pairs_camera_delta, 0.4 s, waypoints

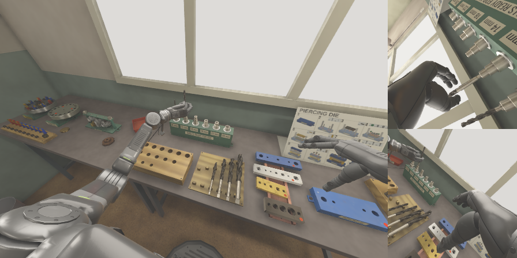R 337 100 360, -18 48 86, -14 -88 46, 96, tips 15 -12 123, 21 106 124, 4 106 125, -13 107 122, -28 104 102. L -53 -138 753, 22 -66 72, -98 -14 16, 23, tips 15 -28 124, 24 -66 125, 6 -66 126, -10 -42 58, -22 -40 53. Base. Head 21 41. Camera 625, 0 -76 -66

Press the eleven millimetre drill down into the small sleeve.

R: position x=+0 y=+0 z=+0 | L: position x=-7 y=-3 z=-40 rotation rx=-6.3 ry=+1.1 rz=-3.9 grip=+3 thumb thumb_x=+0 thumb_y=+1 thumb_z=+0 index index_x=+0 index_y=-2 index_z=+0 middle middle_x=+0 middle_y=-2 middle_z=+0 ring ring_x=+0 ring_y=+1 ring_z=+6 little little_x=+0 little_y=+0 little_z=+4 | base forward=+0 left=+0 turn_left=+0.0 | head pan=+0.1 tilt=+0.0
